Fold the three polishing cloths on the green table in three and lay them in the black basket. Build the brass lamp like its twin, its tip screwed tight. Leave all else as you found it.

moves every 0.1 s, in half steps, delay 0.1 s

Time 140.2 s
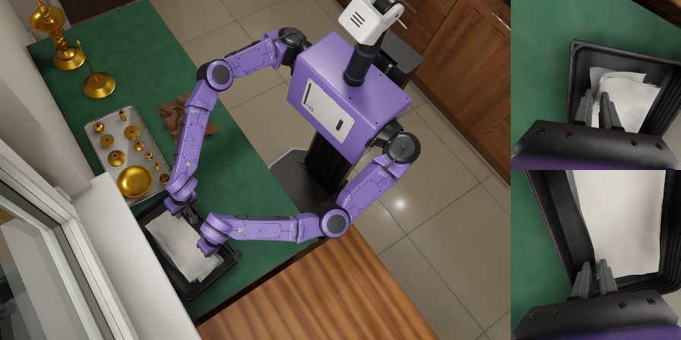C566 R458827355491599493424488436017e487745435 L485827323491599493424488436017e573779337

R508466506511500488500 L507466507e477476516
R504450505505500493504 L505448503505500493509
R502432501 L502432501
R503426502500500500507 L503426499500500500506
R505422503 L505424503
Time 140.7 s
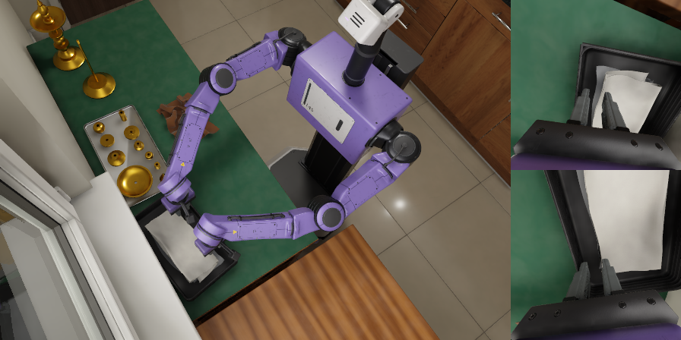C566 R460820357500600500423500436025e489744433 L487819324500600500424500435026e569773339

R507424507500500500503 L508426506500500500503
R508434506 L508436506
R507450507 L508450506
R504472505 L505472503
L502488501
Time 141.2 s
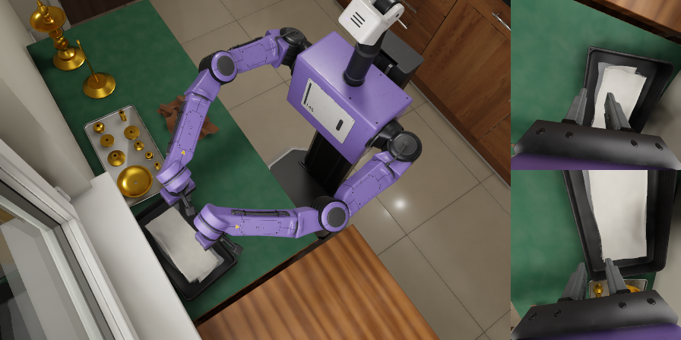C566 R461804358500600499423499436035e489735436 L488804325500600500424500435035e569766337

hold
hold
hold
B500500499
B500500491
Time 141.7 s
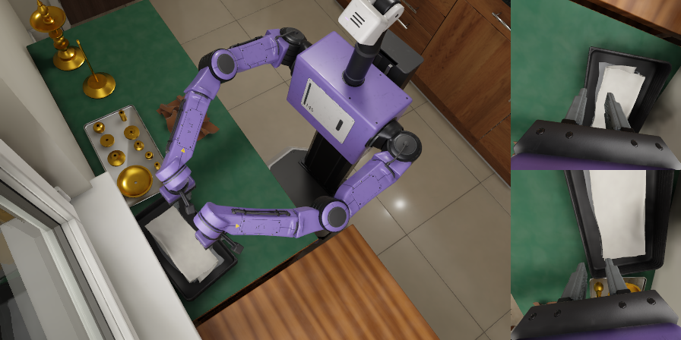C566 R461803358500600500423500436035e489734436 L488803326500600500424500435035e569766336

B500500476
L498500503 B500500458
R497500505 B500500443
R496500507500500500500 L496498507 B500500433
B500500427
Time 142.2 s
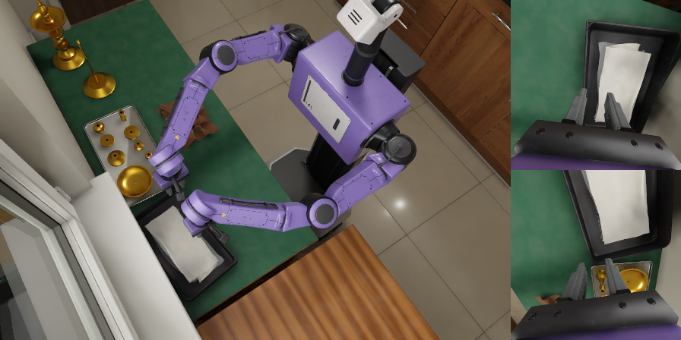C566 R454803372500600500417500444035e489734447 L477803337500600500418500443035e559766340

B500500426
B500500430
B500500439
B500500453
B500500469
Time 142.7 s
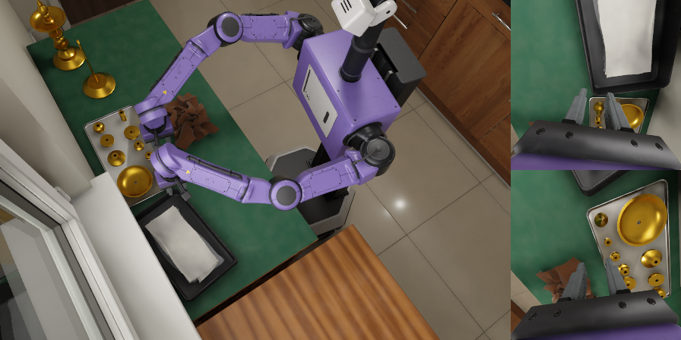C566 R441803410500600500406500465035e494734474 L455803370500600500406500465035e536765353

R503498495 L503500497 B500500486
R504500493 L504500493
hold
R500500498
L500500502
